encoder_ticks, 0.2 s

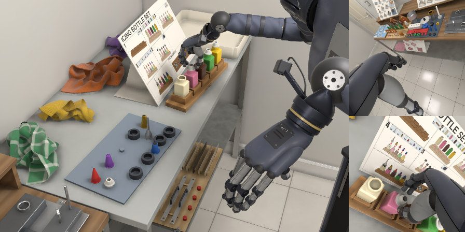R joints -47 24 56 110 34 -59 25, 181 -643 136, 0 -1 -100, 56 -83 0, 32, tips 14 23 124, 24 69 125, 6 69 125, -10 42 58, -22 41 53. L joints 79 53 -58 124 63 -97 61, 498 202 437, 0 0 -100, -100 0 0, 96, tips 15 12 123, 21 -106 124, 4 -106 125, -13 -107 122, -28 -104 102. Torso joints 888. Camera 856 610 997, -34 -71 -62, -90 44 0
1517,2322,2683,3301,2440,1382,2331,32,14,23,124,24,69,125,6,69,125,-10,42,58,-22,41,53,2947,2651,1389,3457,2763,941,2744,96,15,12,123,21,-106,124,4,-106,125,-13,-107,122,-28,-104,102,888

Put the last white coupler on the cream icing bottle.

1518,2326,2687,3319,2437,1363,2342,34,15,23,124,23,71,125,6,71,125,-10,41,62,-21,39,58,2947,2651,1389,3457,2762,942,2743,96,15,12,123,21,-106,124,4,-106,125,-13,-107,122,-28,-104,102,888
